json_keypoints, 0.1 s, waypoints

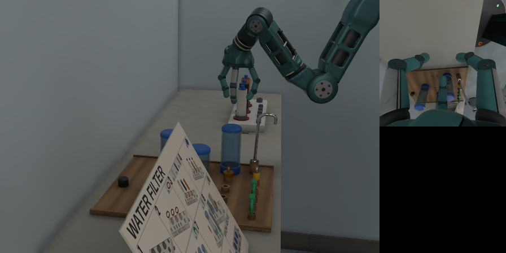R 439 104 180, 0 1 -100, -93 37 0, 63, tips 0 -40 153, 35 20 153, -35 20 153. Base. Camera -17 1489 554, 38 -87 -31, -91 -41 1
{"arm": {"points": [438.7, 102.8, 299.7, 477.6, 88.1, 179.7, 400.4, 119.1, 179.7], "thumb": [0.0, -39.8, 152.8], "index": [34.5, 19.9, 152.7], "middle": [-34.6, 19.9, 152.6]}, "base": [0.0, 0.0, 0.000]}

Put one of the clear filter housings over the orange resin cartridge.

{"arm": {"points": [416.3, 187.2, 296.5, 457.2, 176.1, 176.7, 377.5, 200.3, 176.2], "thumb": [0.0, -39.9, 152.7], "index": [34.6, 20.0, 152.6], "middle": [-34.6, 20.1, 152.5]}, "base": [-0.1, 0.0, 0.000]}
